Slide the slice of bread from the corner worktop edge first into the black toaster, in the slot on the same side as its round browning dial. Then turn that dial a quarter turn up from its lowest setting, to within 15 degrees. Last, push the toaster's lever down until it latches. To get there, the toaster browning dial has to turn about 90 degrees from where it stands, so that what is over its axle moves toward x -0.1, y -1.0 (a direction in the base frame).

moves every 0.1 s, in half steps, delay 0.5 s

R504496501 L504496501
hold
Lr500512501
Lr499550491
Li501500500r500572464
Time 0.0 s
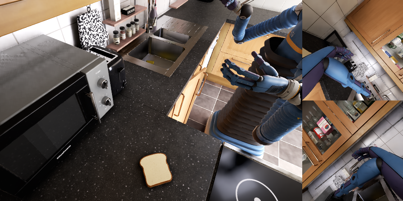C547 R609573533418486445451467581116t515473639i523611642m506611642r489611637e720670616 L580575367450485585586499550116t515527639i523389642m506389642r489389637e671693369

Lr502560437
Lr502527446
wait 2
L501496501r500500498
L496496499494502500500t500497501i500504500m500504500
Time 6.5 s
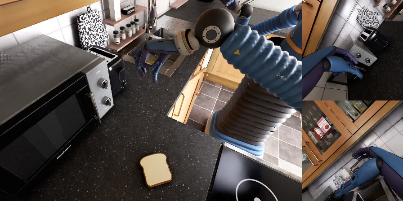C547 R609573533418486445451467581116t515473639i523611642m506611642r489611637e721670616 L503589355471595493584522451032t515482644i524435642m506436642r491469571e647579304

L518542435484502501500e528488486
L521546432486500500500e530486488
L526550430487498498500e530490488
R503498503 L528550431490498498500e530496488
L529544433492498500500e533496488
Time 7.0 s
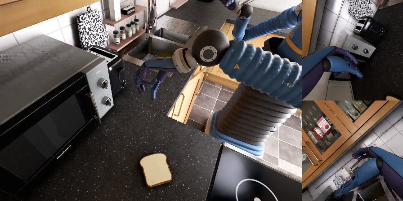C547 R609574533418486445451467581116t515473639i523611642m506611642r489611637e720670617 L504599344469593481582516446032t515482644i524435642m506436642r491469571e652572302

L531546437490500498500e527494490
L532544441492498497500e523500492
L530536448494498497500e523504492
L529532452496498499500e523506492
L526528461496498499500e517502495
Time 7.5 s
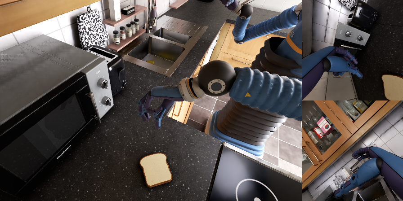C547 R609573533418486445451467581116t515473639i523611642m506611642r489611637e721670616 L509612325469590471582510444032t515482644i524435642m506436642r491469571e662568298

L523524469e513502496
L519518479497500500500e509502497
L512508486e501504499
L509504494
hold
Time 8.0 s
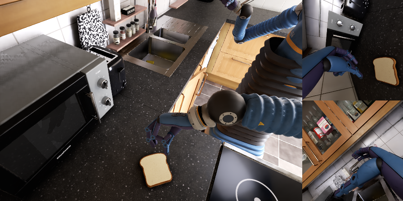C547 R609573533418486445451467581116t515473639i523611642m506611642r489611637e721670616 L516624310471589465583505445032t515482644i524435642m506436642r491469571e670567295

hold
hold
L501502501
L500510503
L496524504499500499500
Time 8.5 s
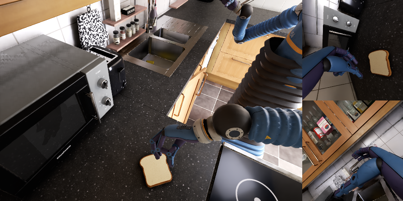C547 R609573533418486445451467581116t515473639i523611642m506611642r489611637e721670617 L519629304471588463583504445032t515482644i524435642m506436642r491469571e673567294

L494536506
L494546508
L494550508
L493546507
L494542506
L497530506
